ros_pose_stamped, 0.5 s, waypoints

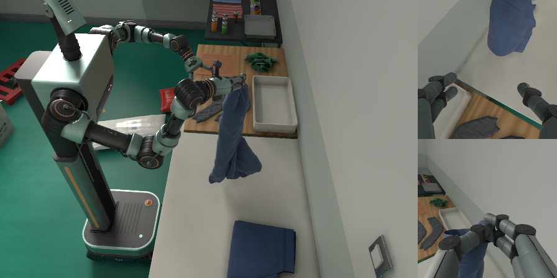R 659 -72 670, 67 70 -25, 74 -59 32, 0, tips 0 1 143, 12 3 147, -12 -3 144. L 520 281 361, 61 -51 -61, -80 -43 -43, 89, tips 0 54 145, 12 -52 147, -12 -53 147. Base. Camera 602 -953 1336, -4 67 -74, 100 7 1
right_pose: {position: {x: 0.6587, y: -0.0720, z: 0.6701}, orientation: {x: -0.665, y: -0.430, z: -0.594, w: 0.144}}
right_gripper: {position: 0.0000}
right_thumb: {thumb_x: 0.0000, thumb_y: 0.0007, thumb_z: 0.1433}
right_index: {index_x: 0.0115, index_y: 0.0030, index_z: 0.1467}
right_middle: {middle_x: -0.0115, middle_y: -0.0028, middle_z: 0.1441}
left_pose: {position: {x: 0.5195, y: 0.2814, z: 0.3610}, orientation: {x: 0.720, y: -0.535, z: 0.441, w: 0.028}}
left_gripper: {position: 0.0890}
left_thumb: {thumb_x: 0.0000, thumb_y: 0.0536, thumb_z: 0.1455}
left_index: {index_x: 0.0115, index_y: -0.0525, index_z: 0.1469}
left_middle: {middle_x: -0.0115, middle_y: -0.0525, middle_z: 0.1468}
base: {forward: 0.0000, left: 0.0000, turn_left: 0.000}

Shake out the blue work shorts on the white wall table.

right_pose: {position: {x: 0.6582, y: -0.0719, z: 0.6708}, orientation: {x: -0.664, y: -0.429, z: -0.595, w: 0.144}}
right_thumb: {thumb_x: 0.0000, thumb_y: 0.0256, thumb_z: 0.1249}
right_index: {index_x: 0.0115, index_y: -0.0217, index_z: 0.1318}
right_middle: {middle_x: -0.0115, middle_y: -0.0210, middle_z: 0.1326}
left_pose: {position: {x: 0.5192, y: 0.2815, z: 0.3611}, orientation: {x: 0.720, y: -0.535, z: 0.441, w: 0.028}}
left_thumb: {thumb_x: 0.0000, thumb_y: 0.0531, thumb_z: 0.1455}
left_index: {index_x: 0.0115, index_y: -0.0528, index_z: 0.1468}
left_middle: {middle_x: -0.0115, middle_y: -0.0529, middle_z: 0.1467}
base: {forward: 0.0000, left: -0.0001, turn_left: 0.000}
